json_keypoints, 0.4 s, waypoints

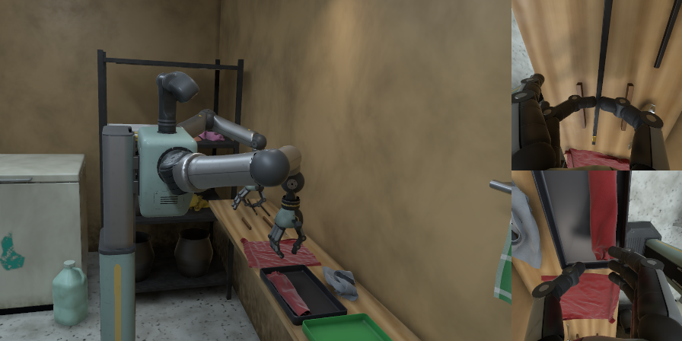R 414 -291 117, 0 0 -100, -100 -2 0, 34, tips 0 -27 145, 23 25 147, 0 25 147, -23 25 147. L 480 321 61, -8 0 -100, 99 -10 -8, 2, tips 0 12 128, 23 -82 143, 0 -7 130, -23 -82 143. Base. Camera -113 -1521 691, 30 93 -23, 95 -30 6
{"right": {"points": [413.8, -290.8, 237.4, 440.7, -290.6, 117.3, 386.3, -291.5, 117.4], "thumb": [0.0, -27.0, 145.2], "index": [23.0, 25.4, 146.8], "middle": [0.0, 25.1, 147.2], "ring": [-23.0, 25.3, 146.8]}, "left": {"points": [489.7, 321.6, 180.3, 491.3, 320.4, 59.8, 469.4, 322.5, 61.5], "thumb": [0.0, 12.3, 128.3], "index": [23.0, -82.0, 142.8], "middle": [0.0, -7.4, 130.3], "ring": [-23.0, -82.2, 142.7]}, "base": [0.0, 0.0, 0.000]}

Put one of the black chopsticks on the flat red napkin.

{"right": {"points": [413.7, -291.3, 237.0, 440.8, -291.0, 117.0, 386.1, -292.0, 117.1], "thumb": [0.0, -26.8, 145.2], "index": [23.0, 25.1, 146.7], "middle": [0.0, 25.2, 147.2], "ring": [-23.0, 25.4, 146.7]}, "left": {"points": [454.9, 168.4, 180.2, 455.1, 167.6, 59.8, 435.2, 168.2, 61.4], "thumb": [0.0, 9.7, 126.8], "index": [23.0, -81.6, 143.0], "middle": [0.0, -3.2, 127.6], "ring": [-23.0, -82.3, 142.6]}, "base": [0.0, 0.2, 0.000]}
